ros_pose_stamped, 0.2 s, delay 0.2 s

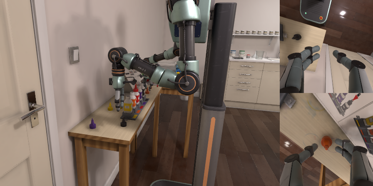R 365 -588 47, 0 1 -100, 77 -64 0, 45, tips 0 -31 145, 12 30 147, -12 31 146. L 328 253 183, 0 0 -100, -22 98 0, 34, tips 0 26 145, 12 -25 146, -12 -25 146. Base. Camera 24 1097 513, 23 -93 -28, -97 -24 2
right_pose: {position: {x: 0.3649, y: -0.5876, z: 0.0472}, orientation: {x: -0.907, y: -0.422, z: -0.001, w: 0.002}}
right_gripper: {position: 0.0449}
right_thumb: {thumb_x: 0.0000, thumb_y: -0.0314, thumb_z: 0.1450}
right_index: {index_x: 0.0115, index_y: 0.0302, index_z: 0.1467}
right_middle: {middle_x: -0.0115, middle_y: 0.0310, middle_z: 0.1462}
left_pose: {position: {x: 0.3280, y: 0.2526, z: 0.1830}, orientation: {x: 0.110, y: -0.994, z: -0.001, w: 0.002}}
left_gripper: {position: 0.0337}
left_thumb: {thumb_x: 0.0000, thumb_y: 0.0258, thumb_z: 0.1454}
left_index: {index_x: 0.0115, index_y: -0.0249, index_z: 0.1464}
left_middle: {middle_x: -0.0115, middle_y: -0.0252, middle_z: 0.1464}
base: {forward: 0.0000, left: 0.0000, turn_left: 0.000}

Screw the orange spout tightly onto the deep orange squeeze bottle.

right_pose: {position: {x: 0.3645, y: -0.5874, z: 0.0206}, orientation: {x: -0.906, y: -0.422, z: 0.000, w: 0.001}}
right_gripper: {position: 0.0455}
right_thumb: {thumb_x: 0.0000, thumb_y: -0.0320, thumb_z: 0.1450}
right_index: {index_x: 0.0115, index_y: 0.0301, index_z: 0.1467}
right_middle: {middle_x: -0.0115, middle_y: 0.0317, middle_z: 0.1464}
left_pose: {position: {x: 0.3277, y: 0.2528, z: 0.1830}, orientation: {x: 0.110, y: -0.994, z: 0.000, w: 0.002}}
left_gripper: {position: 0.0343}
left_thumb: {thumb_x: 0.0000, thumb_y: 0.0264, thumb_z: 0.1453}
left_index: {index_x: 0.0115, index_y: -0.0250, index_z: 0.1463}
left_middle: {middle_x: -0.0115, middle_y: -0.0256, middle_z: 0.1462}
base: {forward: 0.0001, left: -0.0001, turn_left: 0.000}
